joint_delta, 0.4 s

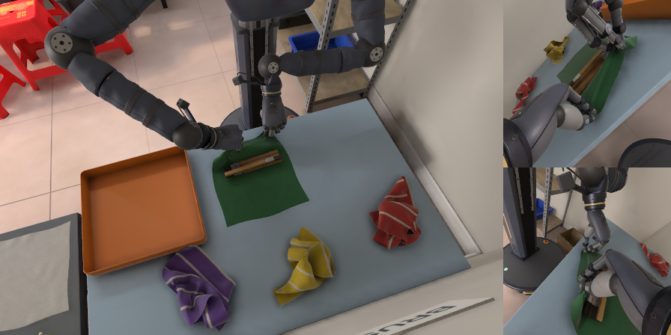R joints 61 64 -97 106 112 -52 -72, 344 -219 70, -17 0 -98, -14 99 3, 0, tips 15 39 125, 24 49 125, 7 50 127, -10 43 56, -22 42 51. L joints 29 11 -93 108 -9 -90 83, 308 -81 16, 2 -1 -100, -98 20 -2, 0, tips 15 -38 125, 24 -46 124, 7 -48 126, -10 -43 56, -22 -42 51. Torso joints 766. Base. Camera 829 -262 847, -44 10 -89, 28 96 -3

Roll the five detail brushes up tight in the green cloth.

R500500500501500500500500t501515495i498494498m499492496r500500500l501499500 L502502504512502489495500t501485495i498504499m499506497r500499500l500500500 B500500500
